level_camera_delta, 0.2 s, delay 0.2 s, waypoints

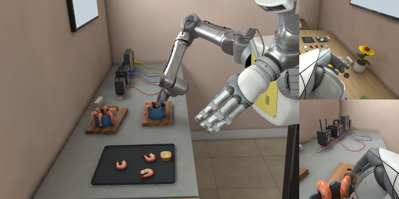R -3 675 1709, -55 81 19, 9 -17 98, 24, tips 14 22 134, 16 76 135, 7 47 73, -11 45 65. L 119 309 721, -70 65 29, 37 -3 93, 104, tips 9 10 133, 25 -112 135, 6 -113 135, -11 -113 131. Camera 756, -3 36 93, 100 7 0

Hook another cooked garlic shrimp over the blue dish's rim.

R499502500500500500503t500498500i500501500m500500500r500500500 L500500500500499500500
